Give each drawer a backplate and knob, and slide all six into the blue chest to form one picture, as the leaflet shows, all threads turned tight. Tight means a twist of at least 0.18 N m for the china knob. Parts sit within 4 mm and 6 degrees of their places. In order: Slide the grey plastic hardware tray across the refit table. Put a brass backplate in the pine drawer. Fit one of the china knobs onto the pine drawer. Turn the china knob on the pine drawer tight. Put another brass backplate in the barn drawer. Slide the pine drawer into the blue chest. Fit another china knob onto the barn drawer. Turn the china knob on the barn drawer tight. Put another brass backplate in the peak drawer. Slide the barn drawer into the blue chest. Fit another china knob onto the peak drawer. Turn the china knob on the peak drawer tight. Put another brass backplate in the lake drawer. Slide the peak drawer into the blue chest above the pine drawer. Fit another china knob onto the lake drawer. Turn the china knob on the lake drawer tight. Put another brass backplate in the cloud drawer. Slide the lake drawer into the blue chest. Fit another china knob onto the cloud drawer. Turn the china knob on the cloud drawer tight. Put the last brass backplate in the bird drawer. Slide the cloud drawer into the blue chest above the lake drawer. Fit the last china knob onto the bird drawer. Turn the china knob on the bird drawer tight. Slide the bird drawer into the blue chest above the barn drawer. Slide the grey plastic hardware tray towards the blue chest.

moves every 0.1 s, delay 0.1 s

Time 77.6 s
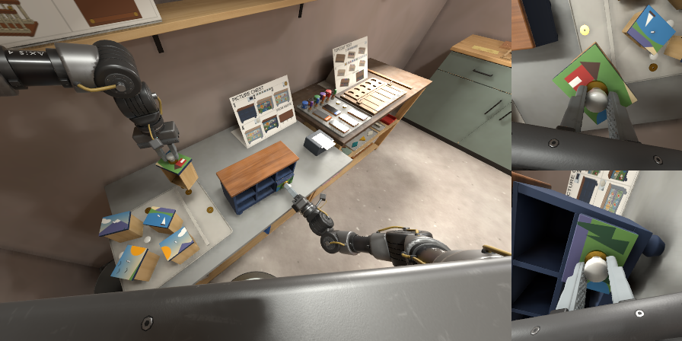C554 R534674353444500583544584530026e604625273 L428612343500600500406500465026e385521305

L540478503500439500500e532480509
R500500500499500501500 L541479503500439499500e533483509
R500499500495500507500 L542480504500439499500e535483508
R500499500490500515500 L544481504500438499500e539487509
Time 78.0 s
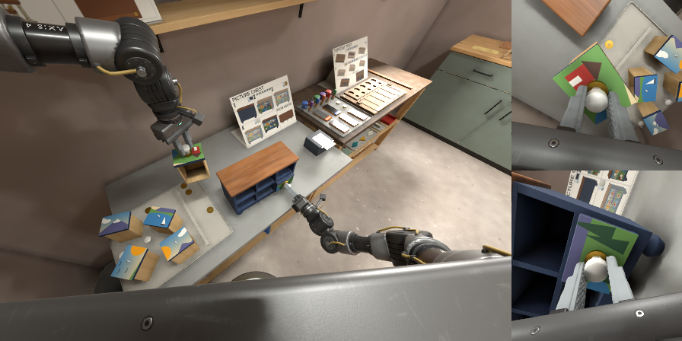C554 R534674354444500583544585530026e604625273 L443603345500600500461500408026e398514309

R499500499481500528500 L547483504499438500500e542487508
R500500500475500537500 L549484505500439500500e545487506
R500500500476500535500 L553488505500439500500e548491506
R501500500482500526500 L557492505500439500500e552497506
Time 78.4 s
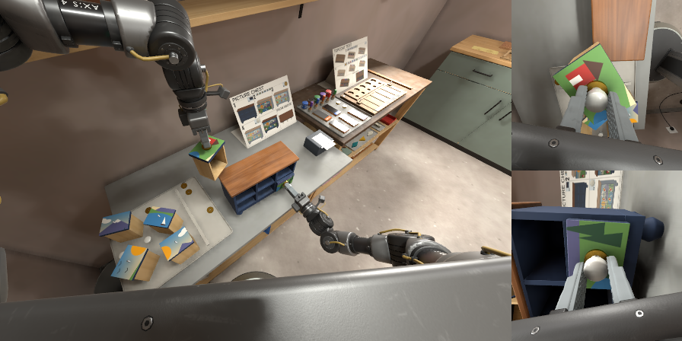C554 R534674354444500583515598510027e604626271 L461597347500600500542500409026e414509312

R500500500490500515500 L558502506500443500500e553505507
L554512507500449500500e550515508
L539519505500462500500e535522509
L522521502500475499500e519521508
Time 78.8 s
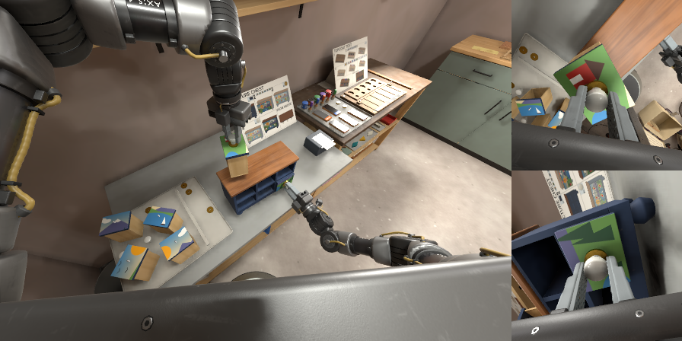C554 R534673354444500583491599494026e605626270 L483597349500600500593500463026e434510315

L507518501501486499500
L501513500501492500500
L499509500500496500500
L500507500
